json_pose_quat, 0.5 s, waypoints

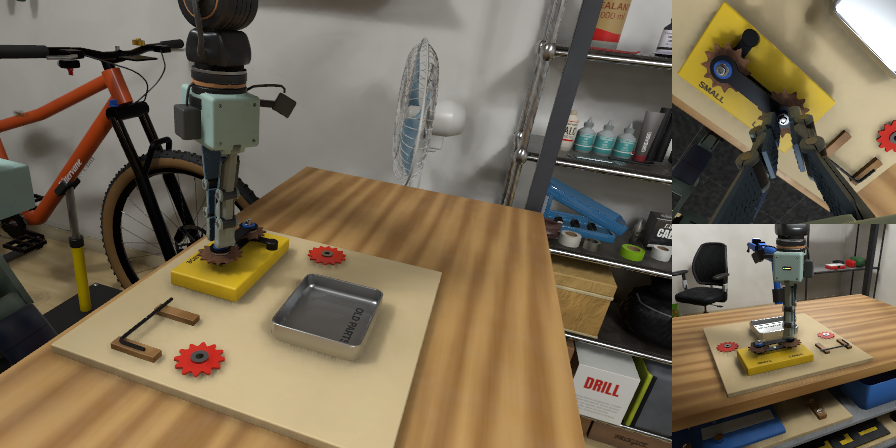R 515 93 92, 0 0 -100, 83 -56 0, 13. Base. Camera 825 -412 372, -26 88 -41, 94 33 10
{"arm": {"position": [0.515, 0.093, 0.092], "rotation": [0.000, -0.882, -0.471, -0.002], "gripper": 0.013}, "base": [0.000, 0.000, 0.000]}

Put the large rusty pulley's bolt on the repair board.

{"arm": {"position": [0.514, 0.093, 0.089], "rotation": [0.001, -0.993, -0.115, -0.002], "gripper": 0.000}}
